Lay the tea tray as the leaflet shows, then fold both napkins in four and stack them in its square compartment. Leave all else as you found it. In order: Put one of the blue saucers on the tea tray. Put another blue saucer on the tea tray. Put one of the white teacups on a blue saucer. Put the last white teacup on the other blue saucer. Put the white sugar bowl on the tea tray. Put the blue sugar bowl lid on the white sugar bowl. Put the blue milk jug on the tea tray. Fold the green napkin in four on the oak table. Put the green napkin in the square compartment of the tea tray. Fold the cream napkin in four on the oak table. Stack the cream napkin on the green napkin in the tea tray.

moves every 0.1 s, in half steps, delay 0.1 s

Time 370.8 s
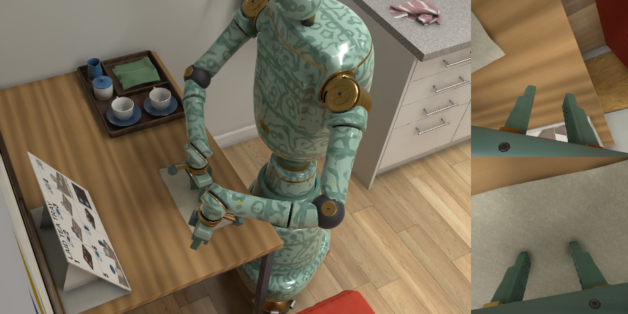C547 R490884564500600500454500589050e486814635 L492855496475597505479500402036e577798484

R498504501500500500490
hold
R501504502500500500490
hold
R499504503500500500490
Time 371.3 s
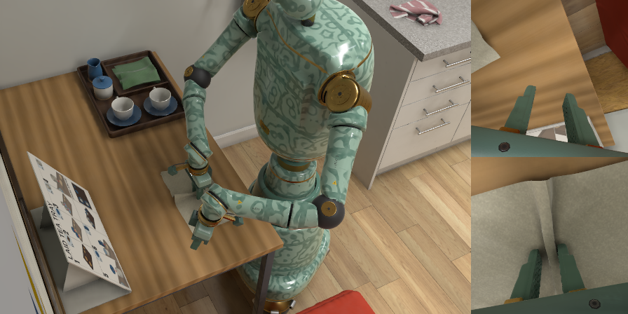C547 R490884564500600500454500589022e486814635 L492855496475597506479500402036e577798484

hold
R501506504500500500494
R499506503502500499494
hold
hold
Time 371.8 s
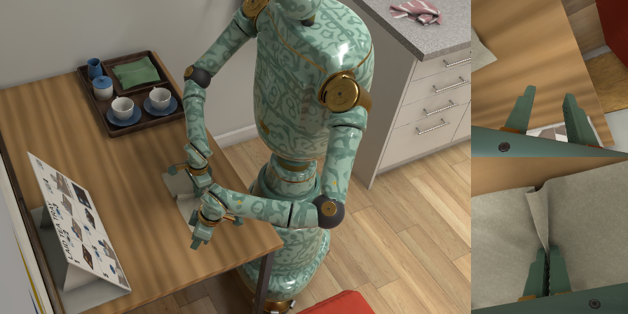C547 R490884564500600500454500589004e486814635 L492855496475597505479500402036e577798484

R501504504
hold
hold
hold
R502484503
R502462503
